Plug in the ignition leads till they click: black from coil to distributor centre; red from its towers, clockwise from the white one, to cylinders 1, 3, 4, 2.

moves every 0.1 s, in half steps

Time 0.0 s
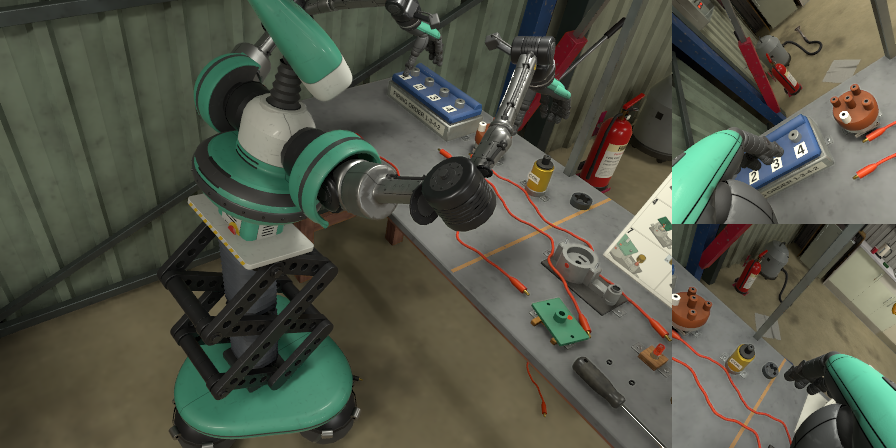C541 R615654515500600500579500561096t515488623i521606624m504606625r487607622l472604602e559639431 L567665596501600500421500439096t515512623i521394624m504394625r487393622l472396602e480646624

hold
B495500500
B483500500
B467500500
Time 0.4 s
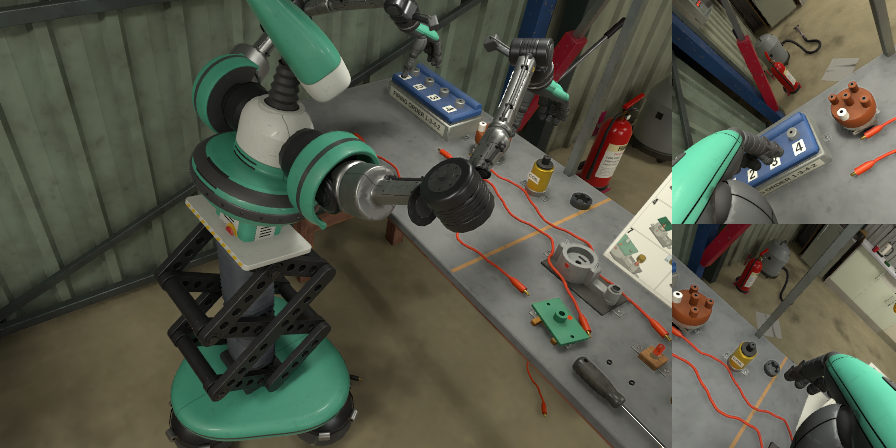C541 R613655513499600500579501561096t515488623i521606624m504606625r487607622l472604602e557639429 L565666594500600499421500439096t515512623i521394624m504394625r487393622l472396602e477646622

R489492492 L489492492 B453500499
B447500499
B448500499
B457500500
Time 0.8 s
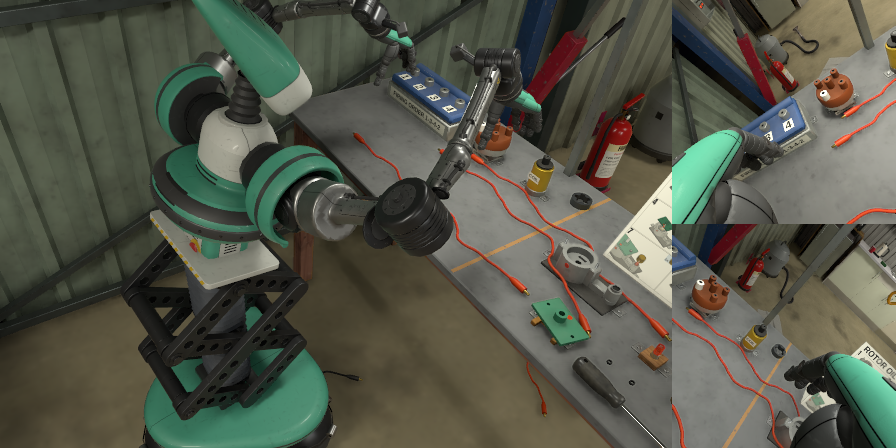C541 R594653497501600501579499561096t515488623i521606624m504606625r487607622l472604602e540638416 L546664578501600500421501439096t515512623i521394624m504394625r487393622l472396602e461646610

B471500500
B488500500
hold
hold
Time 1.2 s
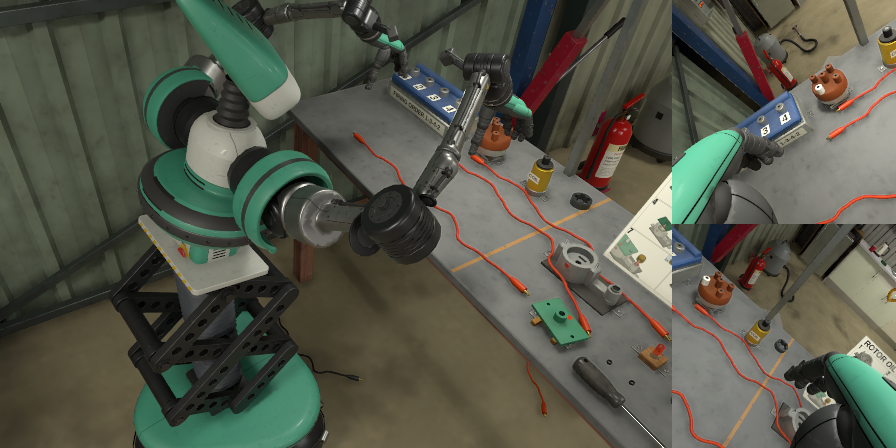C541 R591654495500600500579500561096t515488623i521606624m504606625r487607622l472604602e534639411 L543665576501600500421500439096t515512623i521394624m504394625r487393622l472396602e455646605

L480518490489506505500 B499500500
L447530474478514509500
L422546468472518514500
L414558472468520516500
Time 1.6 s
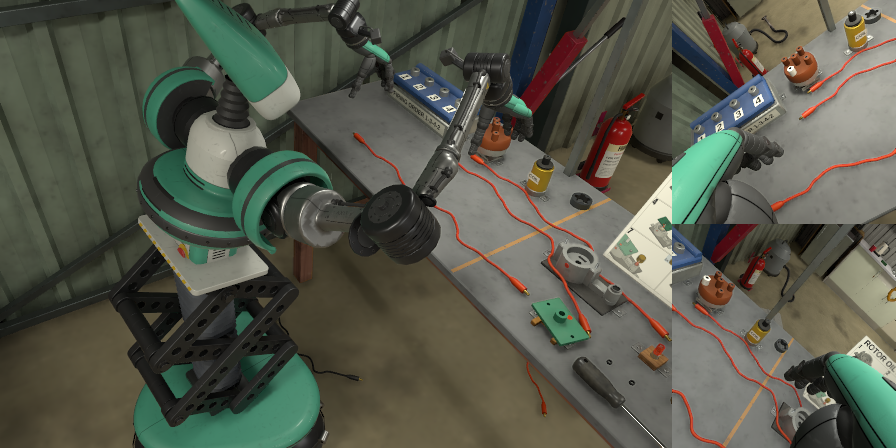C541 R590653494500600500579500561096t515488623i521606624m504606625r487607622l472604602e534639411 L531673570493599485416486448096t515512623i521394624m504394625r487393622l472396602e450652610

L411572479467520521500e436550537
L407578484469520522500
L405582487472518521500
L406586490476514519500
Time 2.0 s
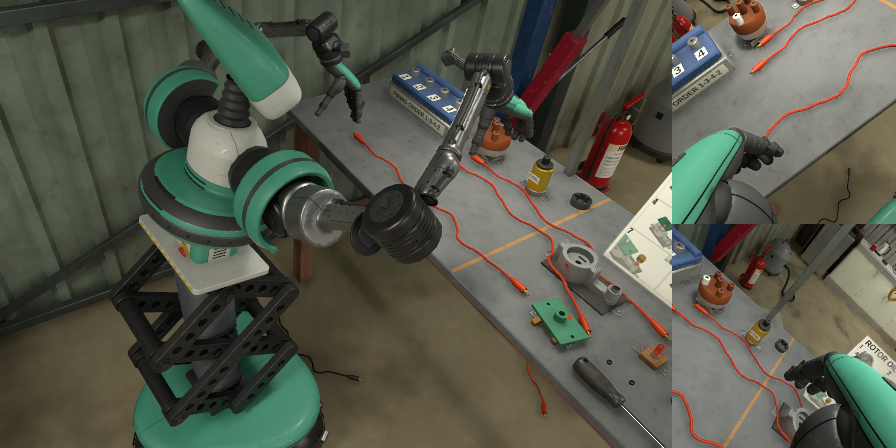C541 R591654495500600500579500561096t515488623i521606624m504606625r487607622l472604602e534639411 L511689567476591467414464465096t515512623i521394624m504394625r487393622l472396602e435663617

L411592496480512520500
L419596502483510520500
L424602506484506518500
L430606508487502518500
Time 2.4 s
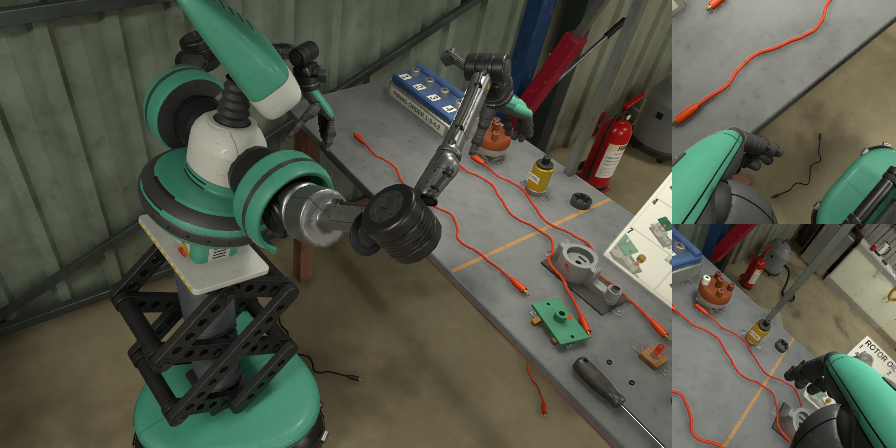C541 R591654495500600500579500561096t515488623i521606624m504606625r487607622l472604602e534639411 L493710567462582458418449475096t515512623i521394624m504394625r487393622l472396602e418674619

L437608511490500517500e436526493
L443612513491498516500
L451616519495496514500
L458618524497492510500
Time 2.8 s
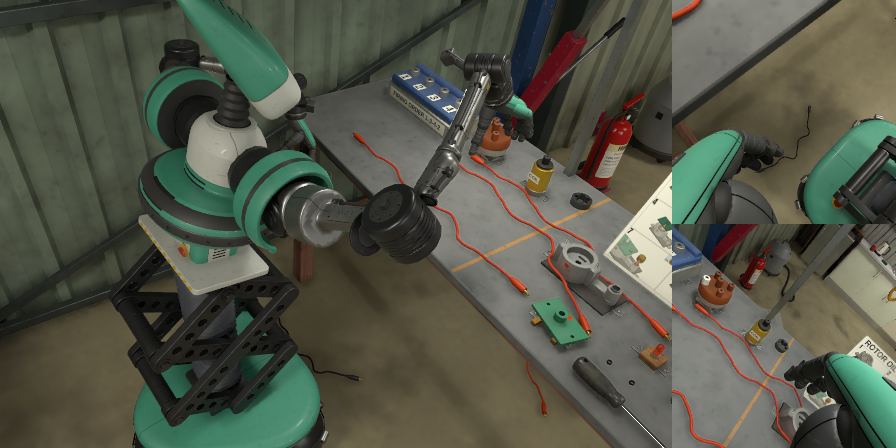C541 R590654495500600500579500561096t515488623i521606624m504606625r487607622l472604602e534639411 L482734570454575453424439476096t515512623i521394624m504394625r487393622l472396602e406680617

L464618528500488507500
L467618531501488506500
L468618536505486504500
L469616539506484502500
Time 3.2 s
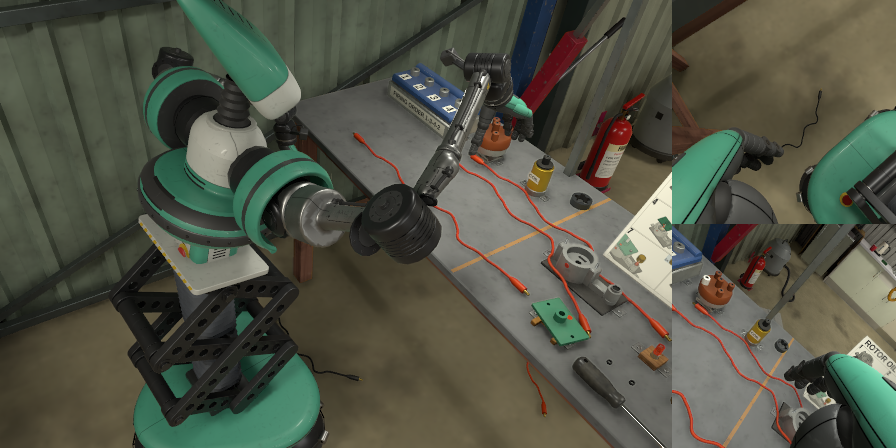C541 R590654495500600500579500561096t515488623i521606624m504606625r487607622l472604602e534639411 L475760577456574449430436469096t515512623i521394624m504394625r487393622l472396602e399685614

L466614542509484502500e488512493
L465612544510484500500
L461610546510484500500
L455610544512484501500
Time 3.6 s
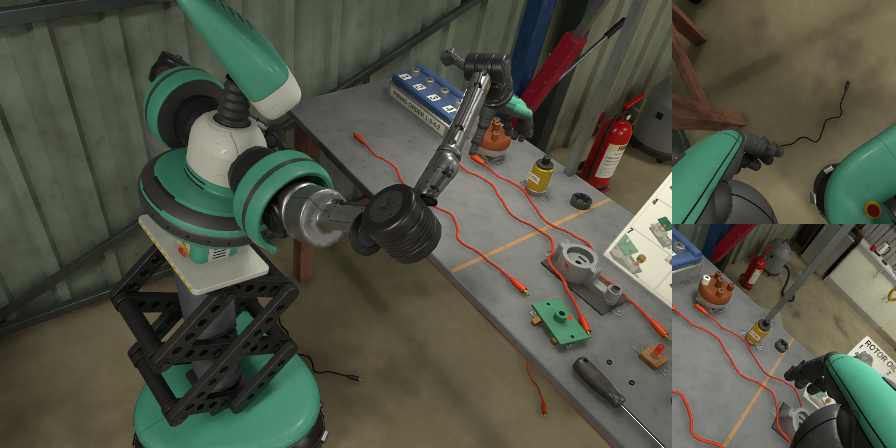C541 R590654495500600500579500561096t515488623i521606624m504606625r487607622l472604602e534639411 L467784587461576448435437457096t515512623i521394624m504394625r487393622l472396602e397688613

L449606542514484501500
L443604540514484501500
L440602538514486501500
L435602534514488501500
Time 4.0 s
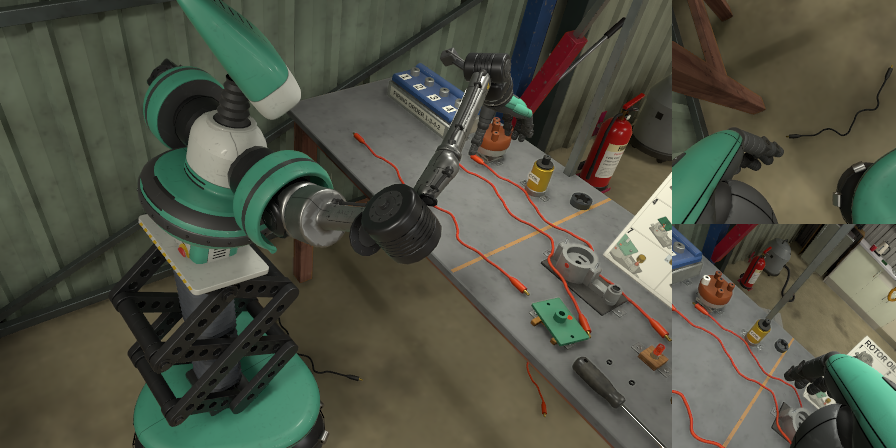C541 R590654495500600500579500561096t515488623i521606624m504606625r487607622l472604602e534639411 L455807595465581452441442445096t515512623i521394624m504394625r487393622l472396602e396693611

L430600531514488501500
L427596526514488501500e506530492
L431586519514490501500
L439574512512492501500
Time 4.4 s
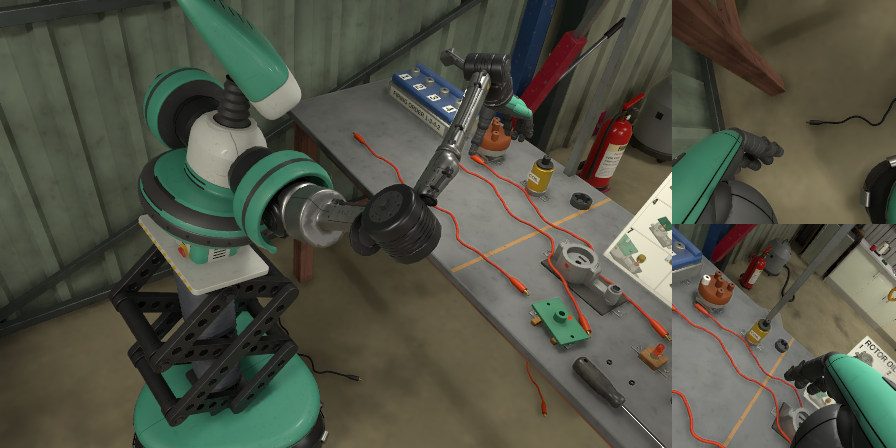C541 R590654495500600500579500561096t515488623i521606624m504606625r487607622l472604602e534639411 L441827601468584457446447435096t515512623i521394624m504394625r487393622l472396602e397700609

L449560505510492500500
L459546502510494500500
L477524501
L493508500
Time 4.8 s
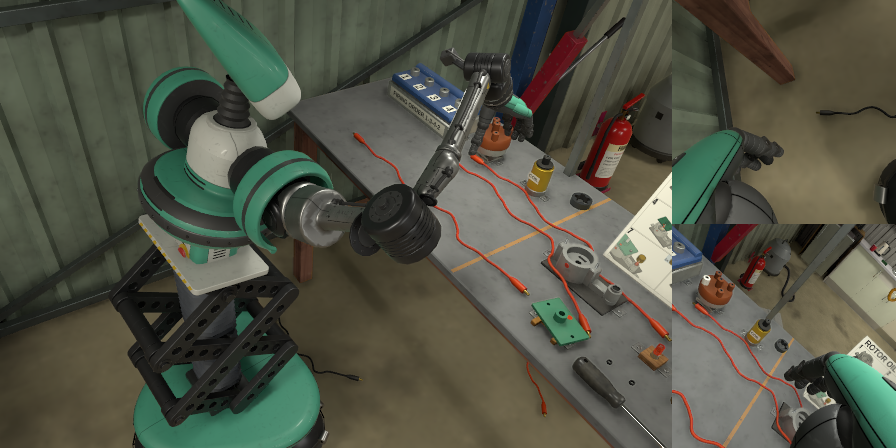C541 R590654495500600500579500561096t515488623i521606624m504606625r487607622l472604602e534639411 L434835601470586460448450431096t515512623i521394624m504394625r487393622l472396602e396705607

hold
hold
R500502500
R502510501 L498506499e495510496
R502522501e506524502 L497520498499500502500e489526495
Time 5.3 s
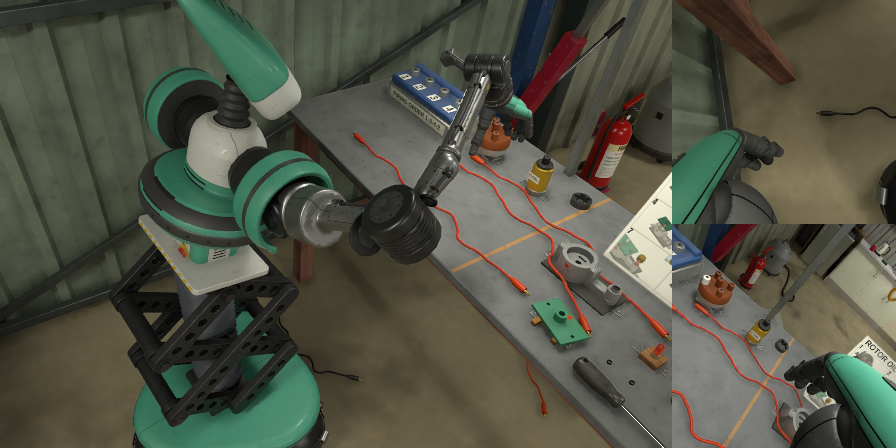C541 R591655495500600500579500561096t515488623i521606624m504606625r487607622l472604602e534639411 L434835601470587460448450431096t515512623i521394624m504394625r487393622l472396602e396706606

R503536502499500502500e509542504 L495536496e485542497
R505548504e514558505 L497546498e487552498
R505556504e515566503 L498554499e490558497
R502556501e514568501 L500554500500500500500e492558497
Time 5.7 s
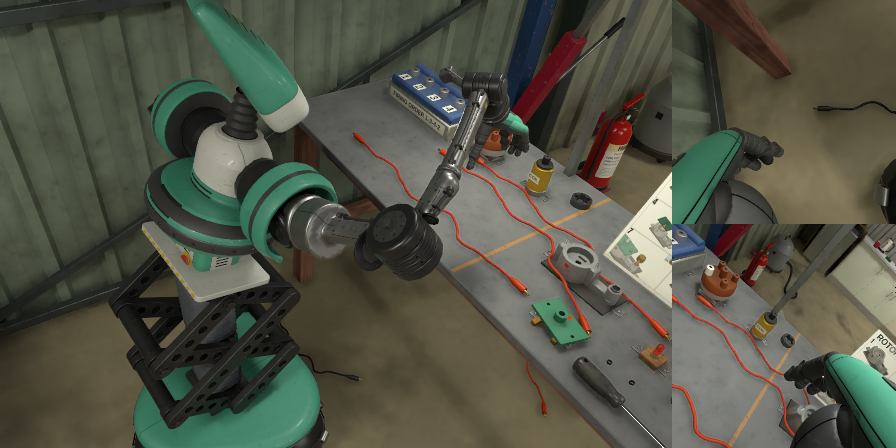C541 R592665496499600500579501561096t515488623i521606624m504606625r487607622l472604602e536651412 L433845600469586459449449431096t515512623i521394624m504394625r487393622l472396602e394717605

R498546499e514562505 L498544499e493550502
R500540500e514560505 L500540500500500500500e494544505
R500542500499500502500e515560506 L500542500e495546504
R500540500e514558508 L498540499e496544505
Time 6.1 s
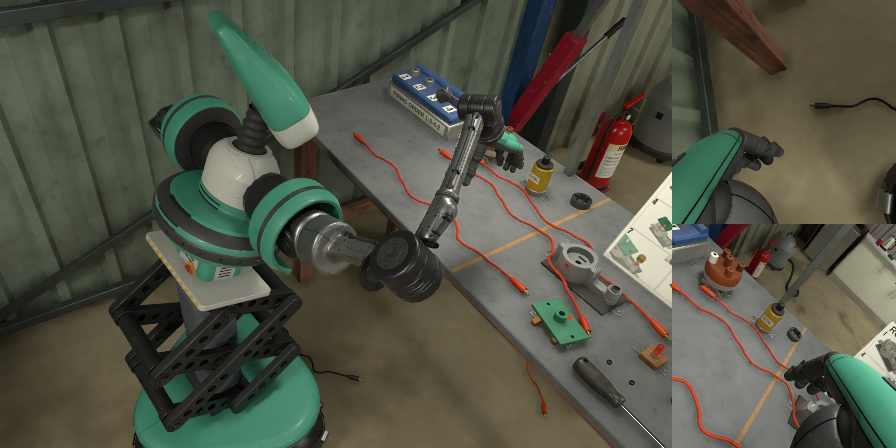C541 R592676496499600499579501561096t515488623i521606624m504606625r487607622l472604602e540664413 L433855600468586459449448431096t515512623i521394624m504394625r487393622l472396602e393727606

R500536500e512558507 L500538500e497540508
R500538500e512560507 L500540500e497542508
R498540499e514562508 L500542500e497544508
R498540499e514564508 L502540501e498542509
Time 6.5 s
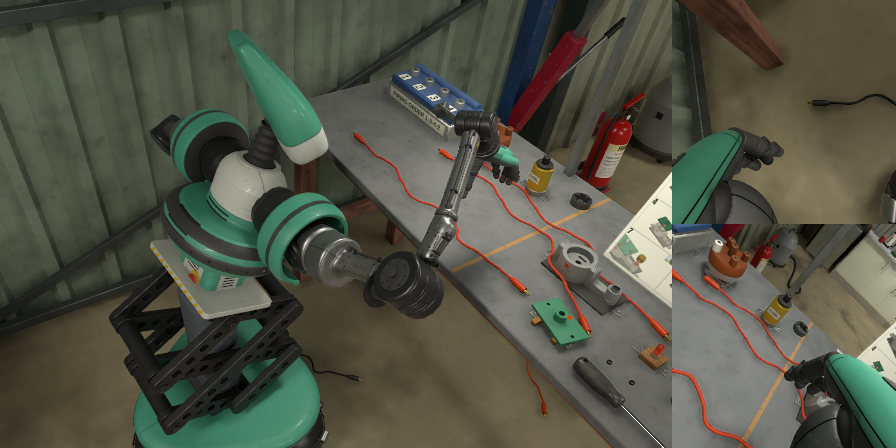C541 R592684496499600499579501561096t515488623i521606624m504606625r487607622l472604602e542678414 L432864600468586459449449431096t515512623i521394624m504394625r487393622l472396602e392737607

R498538499e514564508 L502540501e498542509
R497536498501500498500e514564508 L502540504e498542509
R495532496e511560508 L503534502e498538509
R495520496e507548510 L505522504501500498500e498526513
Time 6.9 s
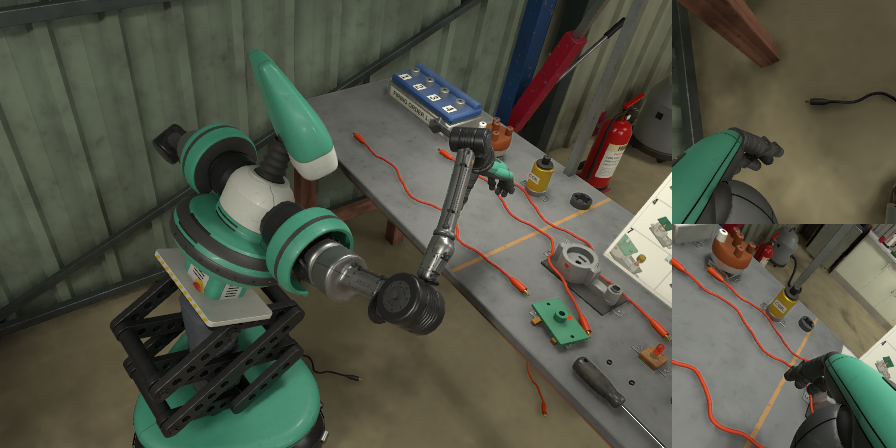C541 R591692496500600500579500561096t515488623i521606624m504606625r487607622l472604602e545691416 L433872600469586459449449431096t515512623i521394624m504394625r487393622l472396602e392745609

R495504496501500498500 L505510504e497512508
R495496496 L505500504e497504500
hold
hold
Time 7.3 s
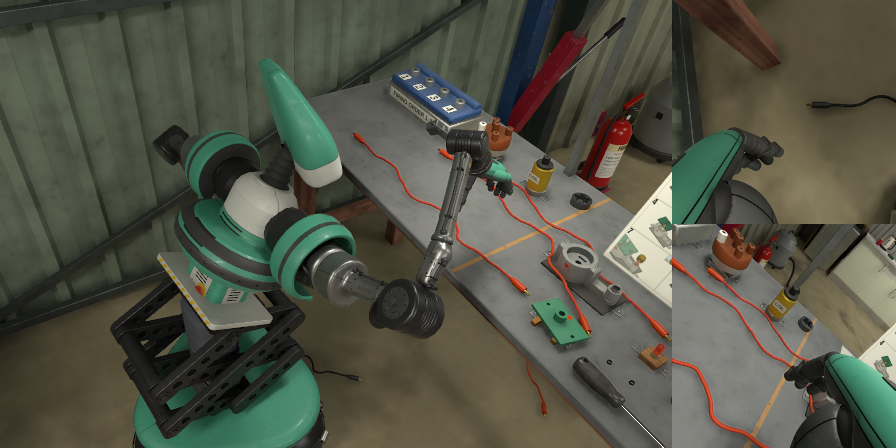C541 R590692495501600501579499561096t515488623i521606624m504606625r487607622l472604602e546695416 L434873602469586460448450431096t515512623i521394624m504394625r487393622l472396602e391747610

hold
Lt500499501i500497499m500496500r500497499l499498499
L498502499t502489502i501493497m500491499r498485494l497495497
Lt503479503i502494498r497485494l496496497
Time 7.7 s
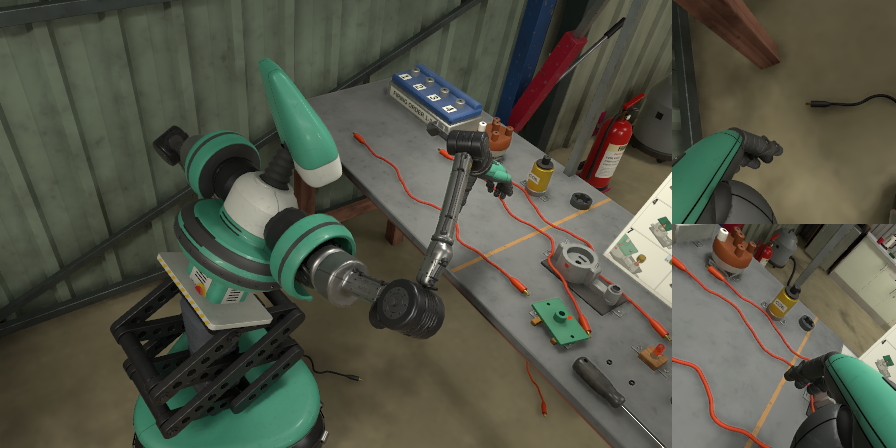C541 R590693495500600501579499561096t515488623i521606624m504606625r487607622l472604602e546695416 L434873601469586460448449431096t516508624i521392623m504389625r487388620l471393601e391747610

Lt504472502i503494497m500496499r497486493l496496497
Lt504475500i502494497r498486491l497496497
Lt503483499i501494497r498487491l497494495
Li501492495r499487490l498495495
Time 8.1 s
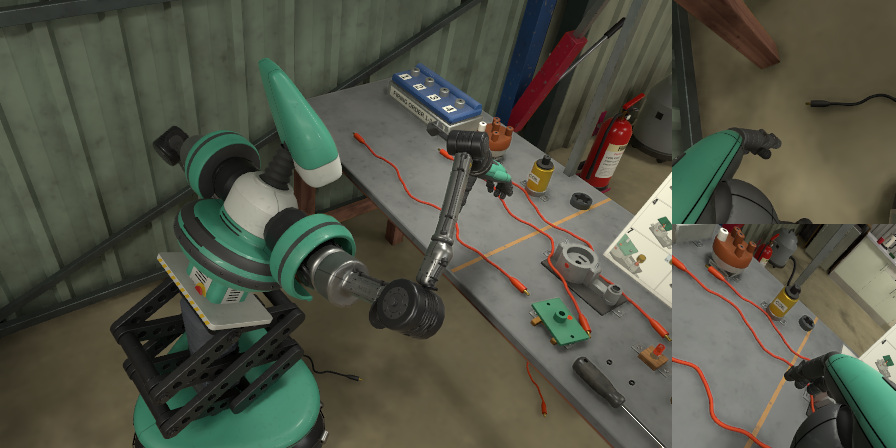C541 R590693495500600501579499561096t515488623i521606624m504606625r487607622l472604602e546695416 L434873601469586460448449431078t520478626i524384620m504385624r484368609l466388597e391747610

Li501493495r499489490l498495495
Li501492495r499491492l497493493
Li501489493l497493492
Li501490492l498495494
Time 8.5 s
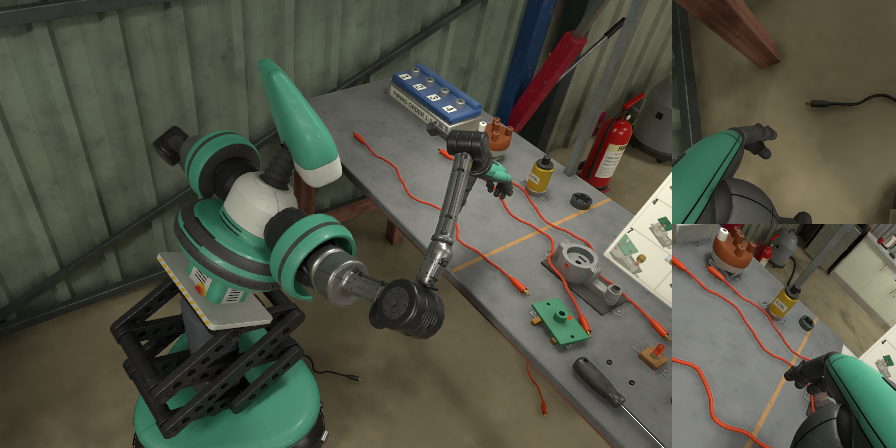C541 R590693495500600501579499561096t515488623i521606624m504606625r487607622l472604602e546695416 L434873601469586460448449431081t521475625i525373612m504385624r482355598l463379588e391747610

Lr500499499
Lt500499499i500495495r500498498
Lt499501500i498503503m500490497r501502503l502503504
Lt499502500i497512508m500485493r503511512l504503504
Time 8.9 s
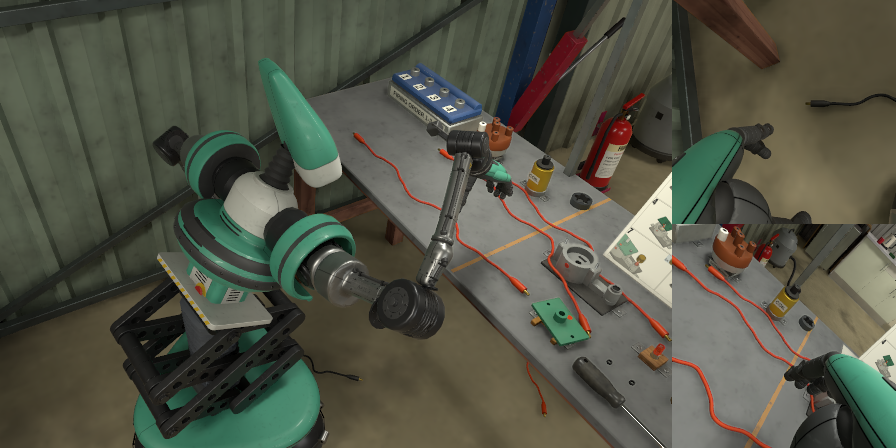C541 R590693495500600501579499561096t515488623i521606624m504606625r487607622l472604602e546695416 L434873601469586460448449431084t521475625i525369610m504383624r482355597l462378586e391747610

Lt502503501i498511508m501485493r503511512l505503504
Lt504503501i499508505m501485492r502512511l502503504
Lt504503501i499506504m500487492r501510508l501504504
Lt501503501m500489493r501508506l500504504
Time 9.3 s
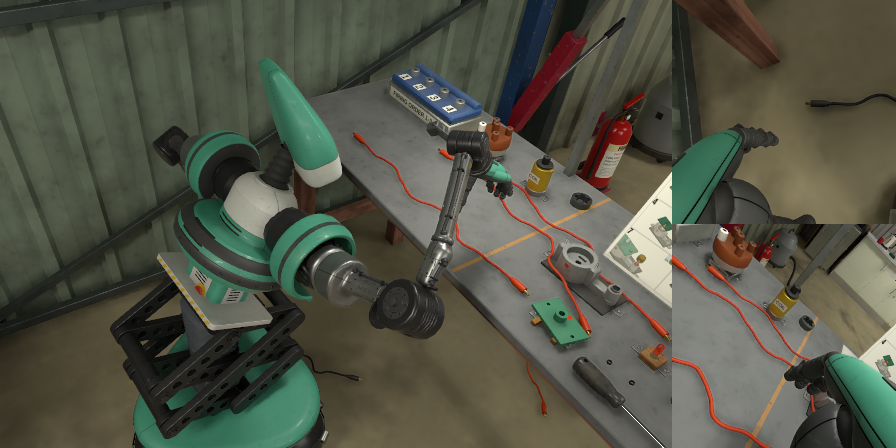C541 R590693495500600501579500561096t515488623i521606624m504606625r487607622l472604602e546695416 L434874601469586460448449431092t524479626i523381618m505362613r485370612l466382592e391747610

Lt497505500m500492494l501505504
Lt495506500m500494496r500503502l501504504
Lt496507500m500495496r500502501l501504504
Lt498506500i500498499m500496497l501504503
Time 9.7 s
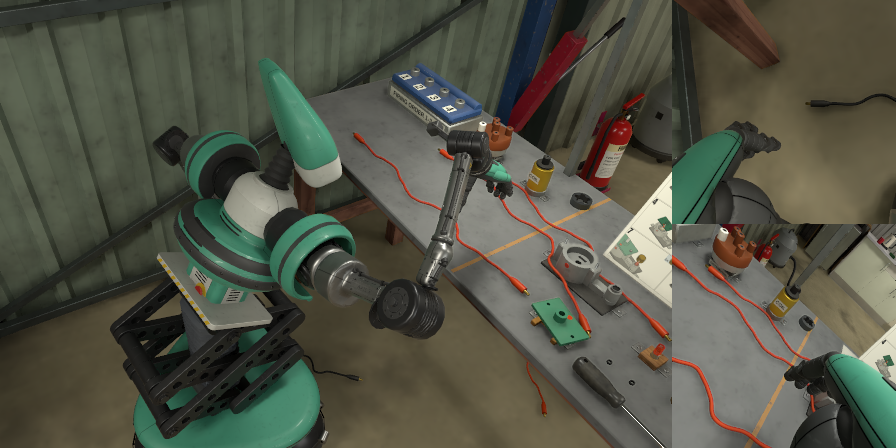C541 R590693495500600501579500561096t515488623i521606624m504606625r487607622l472604602e546695416 L434874601469586460448449431096t519485626i522386621m504352607r486375616l467388597e391747610

Lm500496497r500502500l502506504
Lt499503500r500503501l502505504
Lm500497497r500504502l502504503
Lt496513498m500498498r500504501l503504503
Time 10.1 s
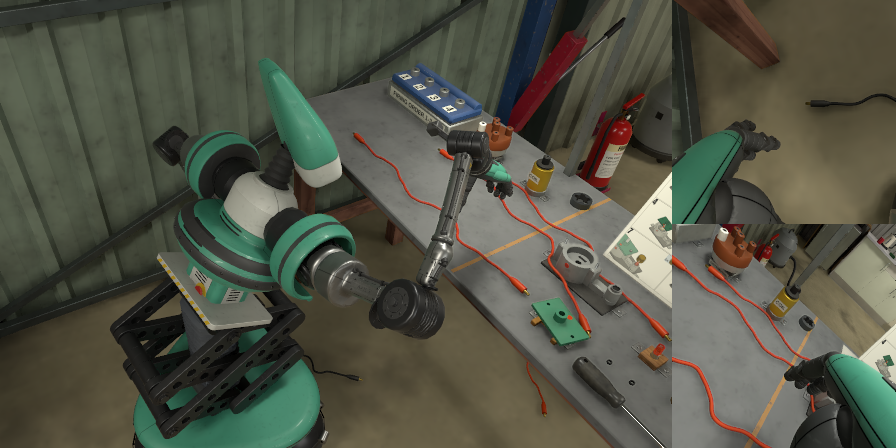C541 R590693495500600501579500561096t515488623i521606624m504606625r487607622l472604602e546695416 L434874601469586460448449431096t518490626i522385620m504348603r486379617l470394601e391747610

Lt494511498r501507503l501508505
Lt495494501r501506502l500512506
Lt498470501r501507502l499511505
Lt501468500
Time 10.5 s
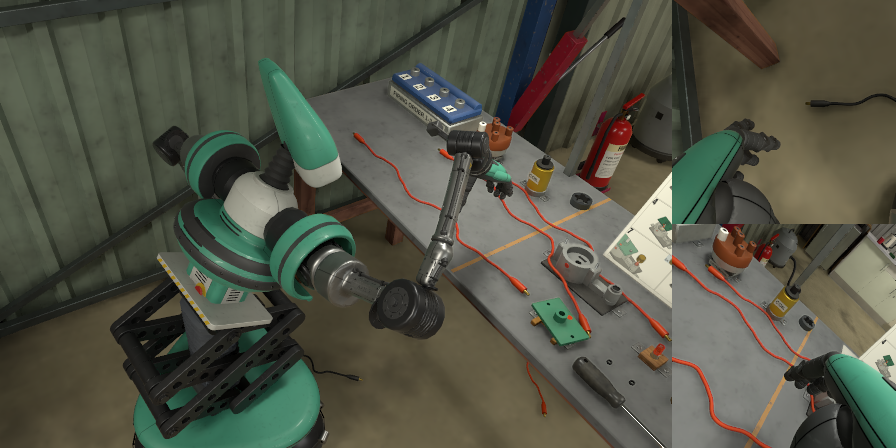C541 R590693495500600501579500561096t515488623i521606624m504606625r487607622l472604602e546695416 L434874601469586460448449431096t512486627i522385620m504346602r487387620l470406608e391747610

Lt504468497r500503501
Lt503480497l501502500
Lt502487497
Lt502491497l501503500
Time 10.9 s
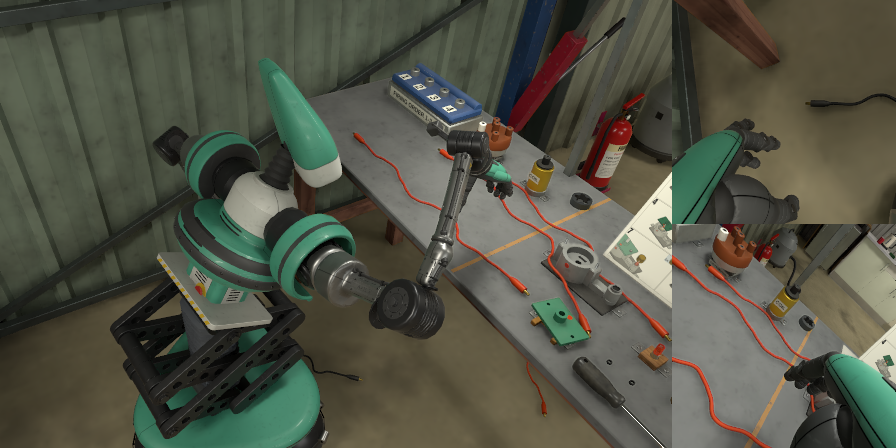C541 R590693495500600501579500561096t515488623i521606624m504606625r487607622l472604602e546695416 L434874601469586460448449431074t516455624i522385620m504346602r487390621l471410609e391747610

Lt502490495l501505501
Lt502490494l501505501
Lt502490493l501504500
Lt503490492
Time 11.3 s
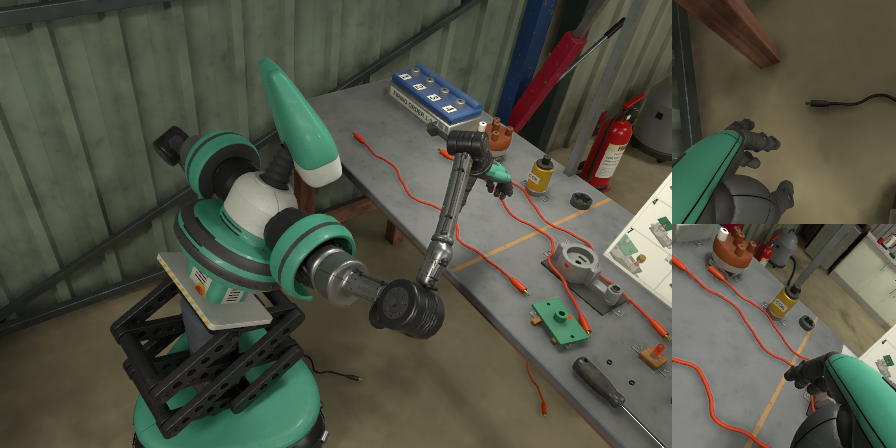C541 R590693495500600501579500561096t515488623i521606624m504606625r487607622l472604602e546695416 L434874601469586460448449431061t519442617i522385620m504346602r487390621l473416609e391747610

L501502496t502492493
L504520481501498498500t502497497
L506540465501496498500t502500500
L508558449500494500500t502501501
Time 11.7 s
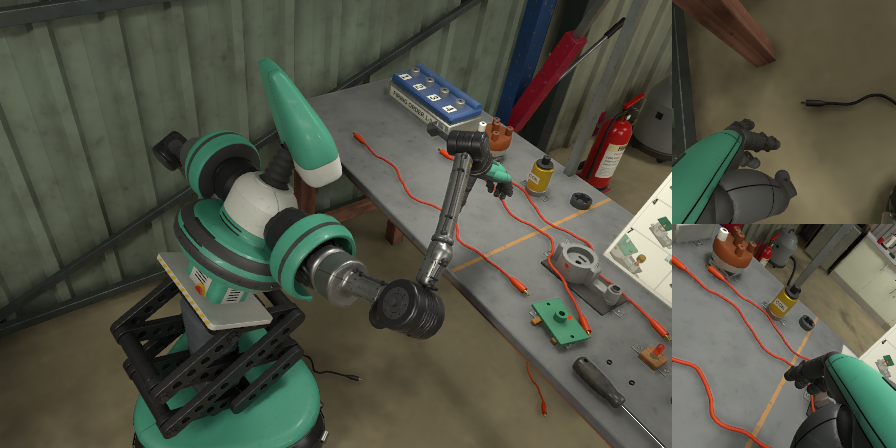C541 R590693495500600501579500561096t515488623i521606624m504606625r487607622l472604602e546695416 L435878597470587460449450430055t522436611i522385620m504346602r487390621l473417609e391752607

L509570440500494500500t502502502
L511580431501494498500t502503502
L512584429501494498500t502504503
L512586429501492498500t502504503
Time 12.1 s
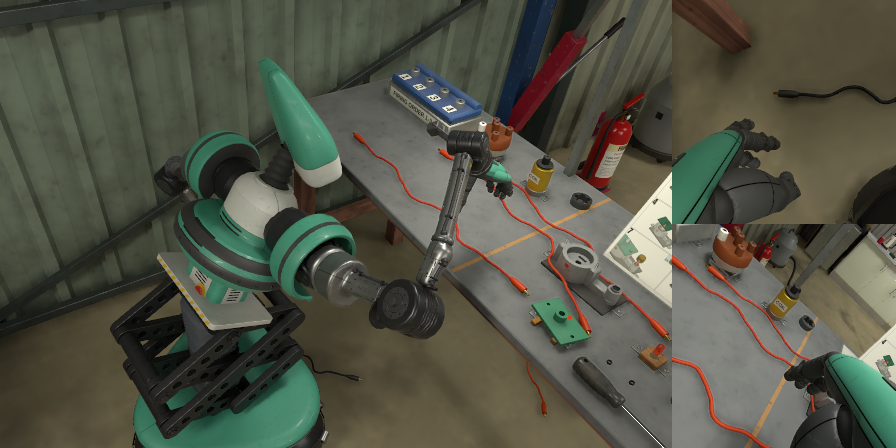C541 R590693495500600501579500561096t515488623i521606624m504606625r487607622l472604602e546695416 L437894583472586458452450428058t524439614i522385620m504346602r487390621l473417609e393768595

L512586437501492498500t502504502e535572432
L508580449t502504502
L509570464501496498500t502503502
L505560476
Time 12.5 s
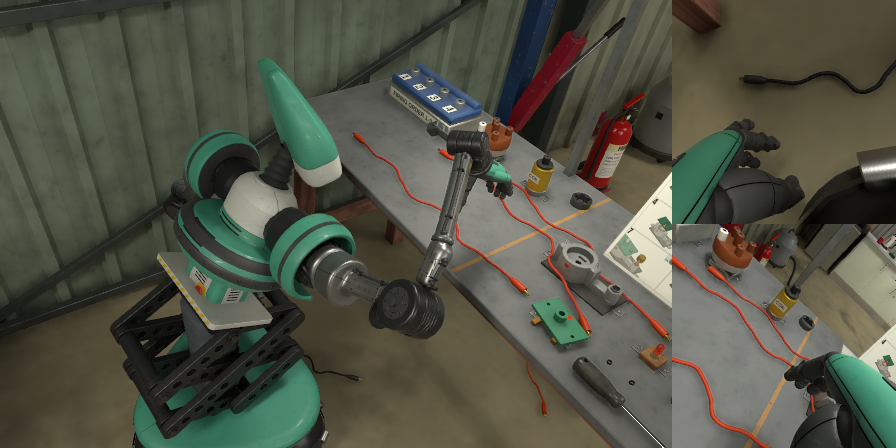C541 R590693495500600501579500561096t515488623i521606624m504606625r487607622l472604602e546695416 L439912572475587457455450426063t527444617i522385620m504346602r487390621l473417609e401782582

L503548490502496501500t502501501
L500528497
Lt502500500
Lt502500500
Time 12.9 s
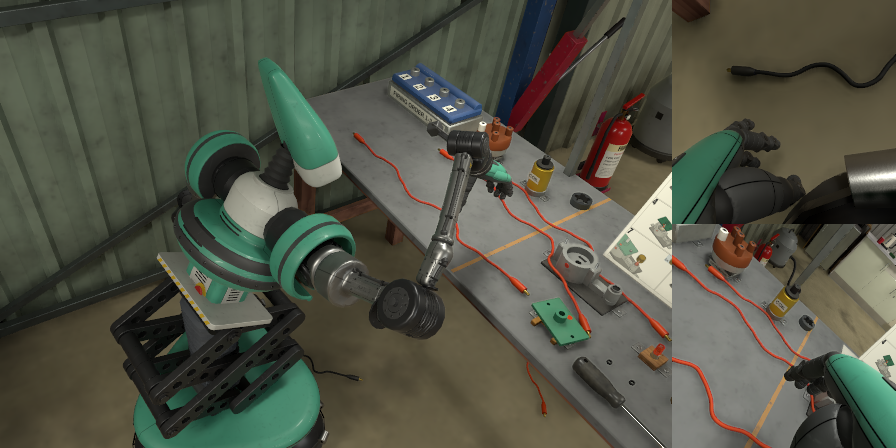C541 R590693495500600501579500561096t515488623i521606624m504606625r487607622l472604602e546695416 L439919571475587456457450425063t528443617i522385620m504346602r487390621l473417609e407787577

hold
Lt502500499
Lt502500499 B498503495
Lt502499498 B496509486
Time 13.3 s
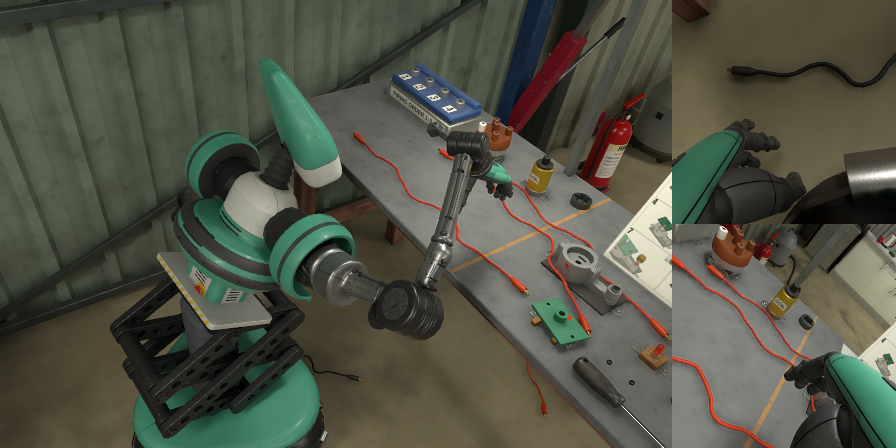C541 R590693494500600500580500560096t515488623i521606624m504606625r487607622l472604602e545695416 L439918571475587457456450425061t530442616i522385620m504346602r487390621l473417609e406787577

Lt502498498 B493516474
Lt502499499 B490523464
Lt502500500 B487529455
L500500500t502501500 B485534446
